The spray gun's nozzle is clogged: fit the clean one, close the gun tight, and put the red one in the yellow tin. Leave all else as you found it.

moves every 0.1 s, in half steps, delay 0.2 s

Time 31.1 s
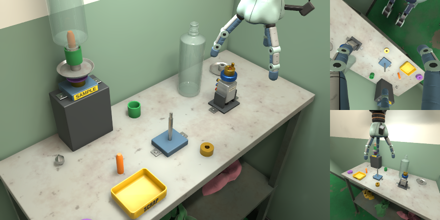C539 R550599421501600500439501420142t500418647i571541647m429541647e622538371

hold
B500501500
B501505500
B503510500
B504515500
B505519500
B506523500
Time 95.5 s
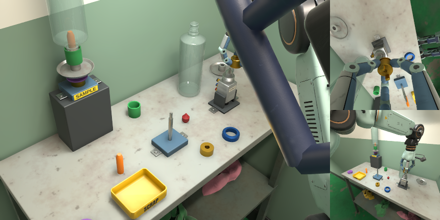C539 R554633473501600500484500401025t500480645i518510645m481510645e563563387

R500522500
R500512500
Rt500518491i476487486m524486485
Rt500514493i481491490m519489489
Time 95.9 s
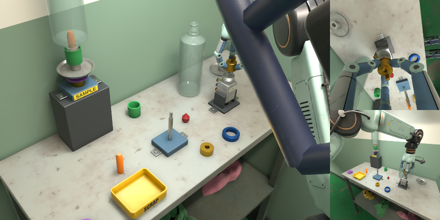C539 R553638474500600500486500401025t500480645i518510645m481510645e563564388

hold
hold
R500500500
R500502500
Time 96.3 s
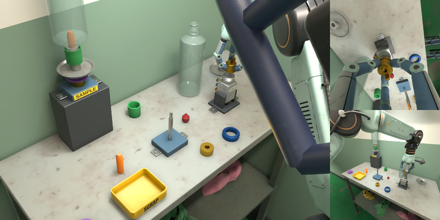C539 R553639474500600500485500401026t500480645i518511645m481511645e563564388

R500506500
R500508500
R500508500
R500508500
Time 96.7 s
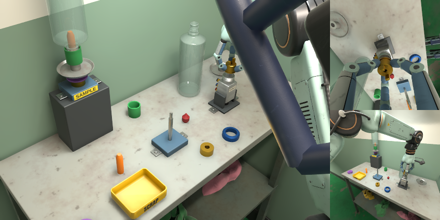C539 R553640474500600500485500401026t500480645i518511645m481511645e562564388

R500508500
R499508501
R499508501
R500508500
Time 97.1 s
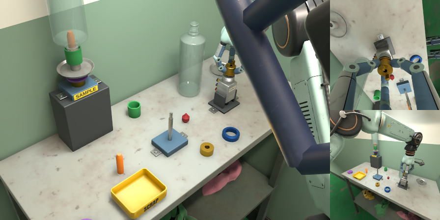C539 R553642474500600500485500401026t500480645i518511645m481511645e562564388

R501506499
R500506500
R500504500
hold
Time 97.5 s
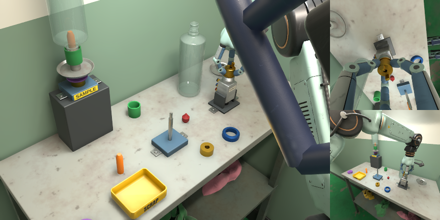C539 R553643474500600500485500401026t500480645i518511645m481511645e562564389

hold
R500500500t500511495i486492493m516492492
Rt500504499i495497498m506497498
Rt500499500i501501500m499500500
Rt500497500i502501500m498501500
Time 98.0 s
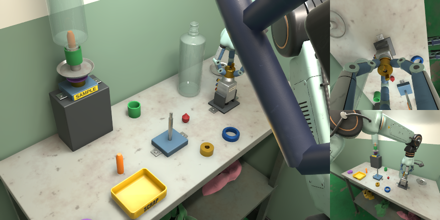C539 R553644474500600500485500401026t500480645i518511645m481511645e562564389

Ri501501500
hold
R500498500t500496500i504502500m496502500
R500488500t500495500i505503500
R500474500t500493501i506503501m494503501
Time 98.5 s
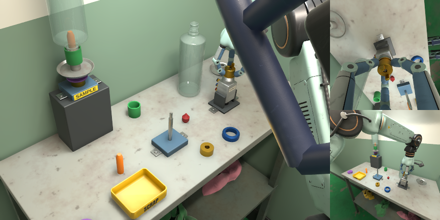C539 R553644474500600500485500401031t500477646i520512646m479512646e562564389

R501456499t500486501i513507501m488507501
R503444497t500487501
R513450488
R524468475
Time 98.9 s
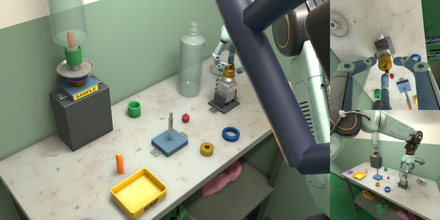C539 R553636474500600500485500401052t500465647i529517647m470517647e563563387

R533496456
R536522436500502500500
R530548423500504500500
R517566419499504499500
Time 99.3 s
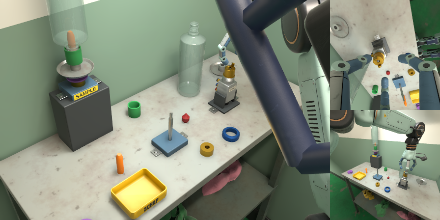C539 R558632469500600500485500401065t500459647i535520647m465520647e564558382

R500576418
R486578423
R476576433500498500500
R468570442
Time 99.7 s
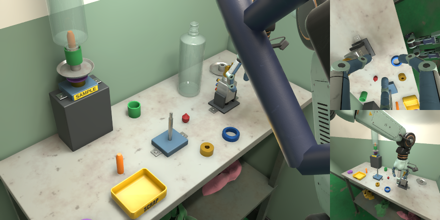C539 R561647449500600500483500401065t500459647i535520647m465520647e564549368

R468560456
R474548469
R484534482
R492522491
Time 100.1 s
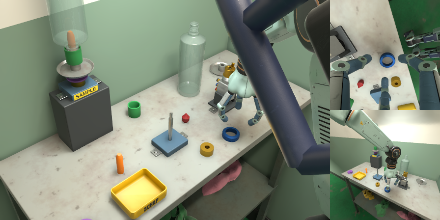C539 R555661438500600501484501401065t500459647i535520647m465520647e562549366

hold
R500502500
hold
hold
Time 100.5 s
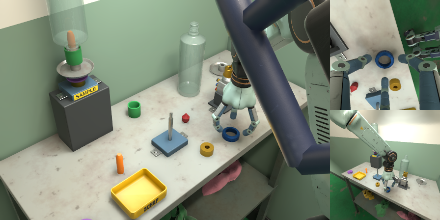C539 R553665436500600500484500401065t500459647i535520647m465520647e561549366

R500512500
R500524500
R500530500
R500528500
R500522500
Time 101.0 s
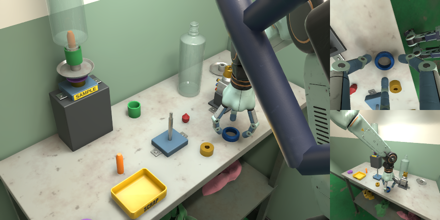C539 R553668436500600500484500401065t500459647i535520647m465520647e561550368

R499516501
R500508500
hold
hold
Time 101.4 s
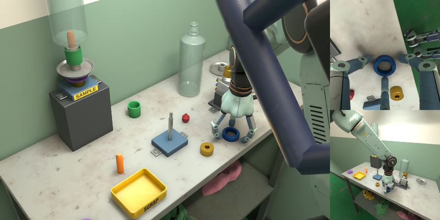C539 R553673436500600500484500401065t500459647i535520647m465520647e560552371

Rt500506500i495497500m505497500
Rt500512500i489494500m511494500
R500502500t500512500
Rt500507498i492495498m508496498
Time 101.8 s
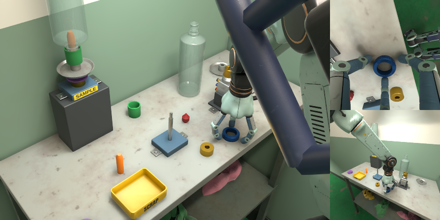C539 R553673436500600500484500401060t500462647i533519647m467519647e560552371

Rt500514494i483490492m518490492
Rt500522490i473484485m527484485
Ri474486487m525485487
Rt500522491i473484486m527484486
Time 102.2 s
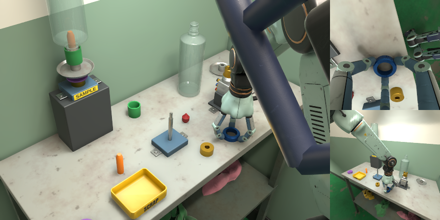C539 R553673436500600500484500401044t500470646i526515646m474515646e560552371

Rt500523490i472484485m527484485
Ri472483485
hold
R500498500
R500486500
R500472503
R500448506
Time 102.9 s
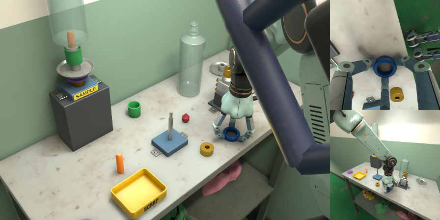C539 R553673436500600500484500401043t500471646i525515646m474515645e560552370

R500424508
R501406521
R500394535
R499398552
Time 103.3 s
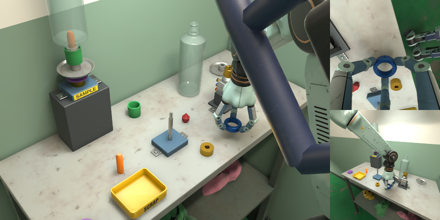C539 R553662437500600501484501401043t500471646i525515646m474515645e561549366

R499404566
R498418578499498501500
R499428588
R499446591
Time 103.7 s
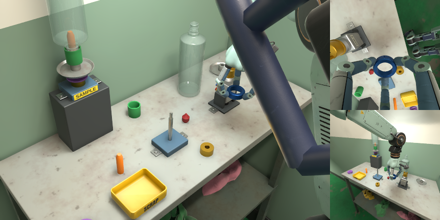C539 R553638450500600500484500401043t500471646i525515646m474515645e563550368

R499468585
R499498569
R499522552
R500536530
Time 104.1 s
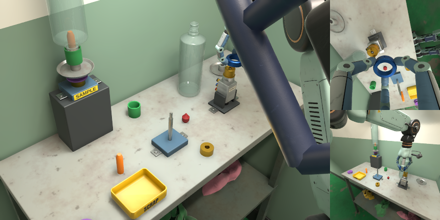C539 R553627468500600500485500401043t500471646i525515646m474515645e563560383

R501544513
R500536503
R499524501
R500512500
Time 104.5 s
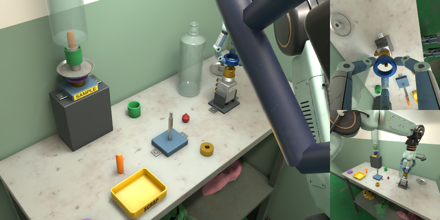C539 R553635474500600500485500401043t500471646i525515646m474515645e563564388

hold
hold
hold
hold
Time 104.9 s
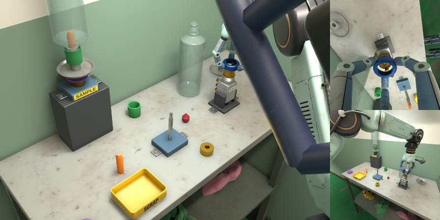C539 R553638474500600500485500401043t500471646i525515646m474515645e563564388

Rt500522491i473482485m527483486
R499502501
R499506501
R500510500
R500512500
R500512500
R500512500
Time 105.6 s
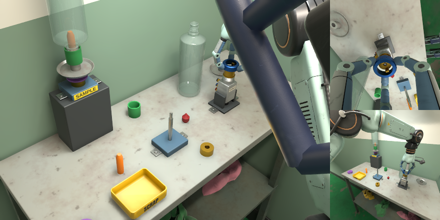C539 R553639474500600500485500401043t500470646i526514646m475515646e563564388

R500510500
R500510500i473484485m525484486
R500510500
R500510500
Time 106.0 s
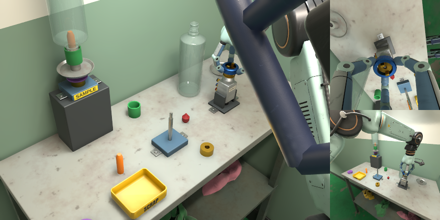C539 R553642474500600500485500401043t500470646i526514646m475514646e562564388

R500512500
R500512500
R500510500
R500510500
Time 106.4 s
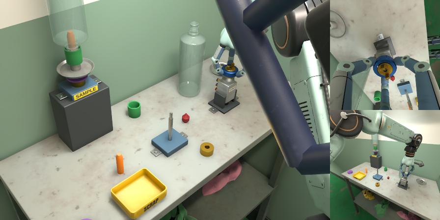C539 R553644474500600500485500401043t500470646i526515646m475514645e562565389

R500510500
R500500500
R500498500
hold
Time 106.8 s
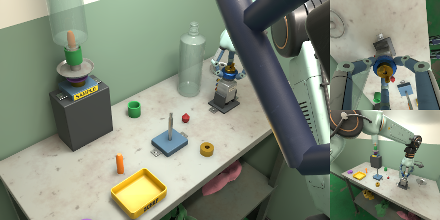C539 R553645474499600500485500401043t500470646i526514646m475514645e562565389

hold
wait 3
R500498500
R500496500
hold
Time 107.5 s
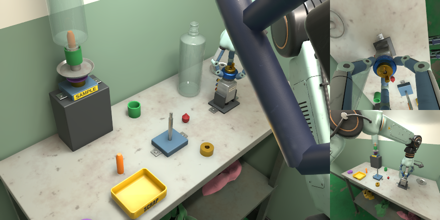C539 R553645474499600500485500401043t500470646i526514646m475514645e562565389

R499498499
R497502500
R499506501
R500510500t500523490i473483485m525483487
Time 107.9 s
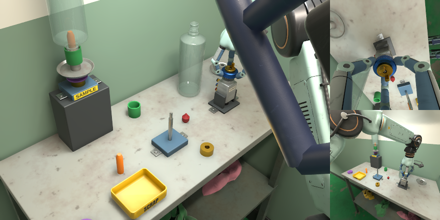C539 R553645474500600500485500401043t500470646i526514646m475514645e562565389

R501510499
hold
R500502500
hold
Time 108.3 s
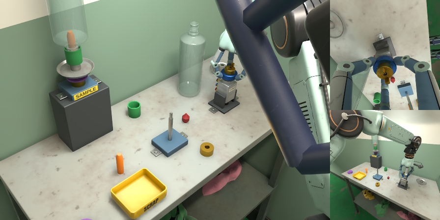C539 R553646474500600500485500401043t500470646i526514646m474514646e562565389

hold
R500502500500506500500t500521492i475484487m524484488
R500502500500514500500t500520492i477484488m522485489
R500502500500536500500t500519493i478485489m521486490
R500502500499562499500t500518493
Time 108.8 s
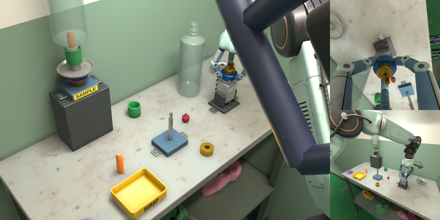C539 R553646474500600500482500402043t500470646i526514646m474514646e562565389

R500502500497588500500i479486489m520486490
R500502500499604501500i479486490m520487491
R501502501500612500500t500518493i479487490m519487491
R501502501500616500500
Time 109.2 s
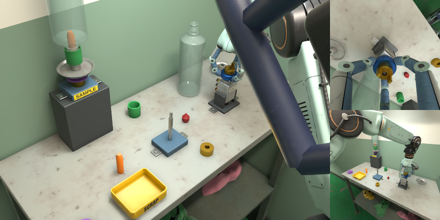C539 R552646474500600500428500431043t500470646i526514646m474514646e562565389

R501502501499614501500
R501502501499614501500
R501502501500614500500
R503502500500616500500
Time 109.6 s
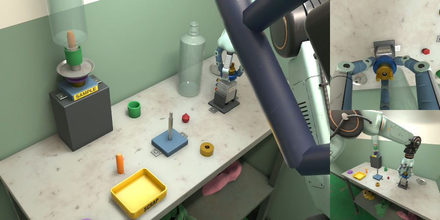C539 R552646474500600500400500499043t500470646i526514646m474514646e562565389

R503502500499614501500
R503502500499614501500
R503502500500616500500
R503502500500614500500
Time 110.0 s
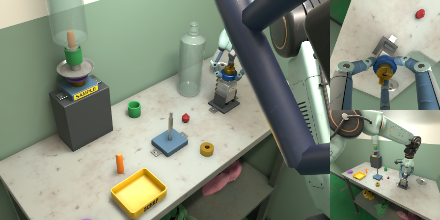C539 R553646474500600500443500582043t500470646i526515646m474515646e562565389

R503502500500614500500
R503502500500614500500
R503502500500614500500
R501502499499616501500
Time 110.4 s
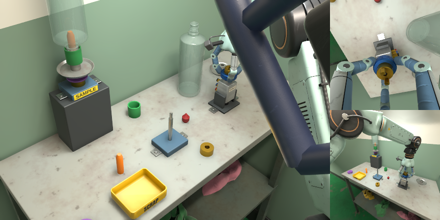C539 R553646474500600500514500599043t500470646i526514646m475515646e562565389

R501502499499614501500
R501502499500614500500
R501502499500614500500t500517494m518486492
R501502499500614500500
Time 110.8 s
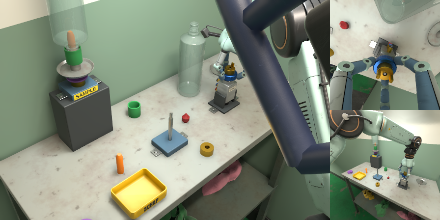C539 R553647474500600500590500544043t500470646i526514646m475514646e562565389

R501502499500616500500
R501502499500616500500
R501502499497614500500i480488491m517487492
R500502500497612500500
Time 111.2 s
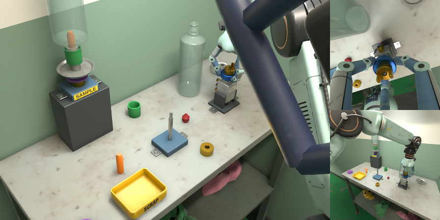C539 R553647474500600500596500471043t500469646i526514646m474514646e562565389

R500502500500598500500t500517494
R500502500500576500500t500513496i485491494m513490495
R500502500500546500500t500504499i495497499m505497499
R500502500500524500500t500499500i501500500m499501500
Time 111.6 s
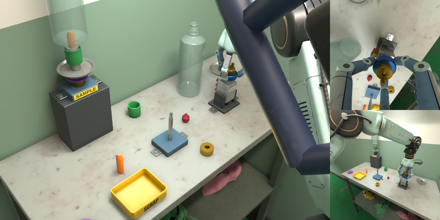C539 R553647474500600500549500413043t500469646i526514646m474513646e562565389

R500502500499504499500t500497500i503501500m498501500
R500502500499488499500t500497500i503502500m497501500
R500502500500462500500
R500500500501438501500
